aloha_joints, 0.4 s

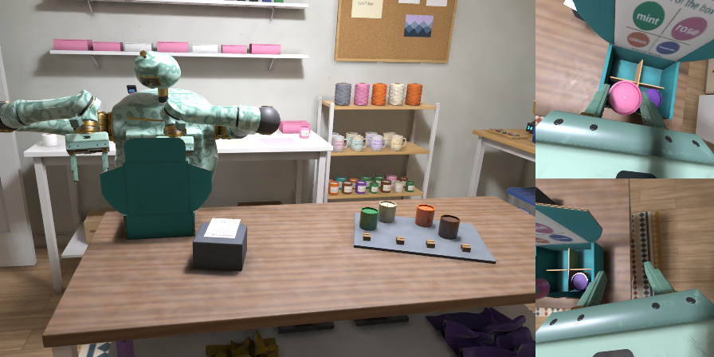R joints 123 50 -88 120 -127 100 30, 528 -183 161, 48 9 -87, 17 -98 -1, 67. L joints 118 23 -84 119 -147 119 54, 496 46 141, 54 -1 -84, -1 -100 1, 51. Torso joints 198. Base. Camera 1703 99 528, -93 18 -31, 18 98 2
[2.052, 0.402, -1.464, 2.079, -2.566, 2.074, 0.937, 0.47, 2.154, 0.879, -1.532, 2.100, -2.225, 1.751, 0.529, 0.61, 0.198, 0.000, 0.000, 0.000]

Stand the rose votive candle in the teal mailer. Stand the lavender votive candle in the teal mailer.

[2.040, 0.330, -1.477, 1.955, -2.574, 2.038, 0.907, 0.44, 2.155, 0.879, -1.533, 2.100, -2.226, 1.752, 0.531, 0.61, 0.198, 0.000, 0.000, 0.000]
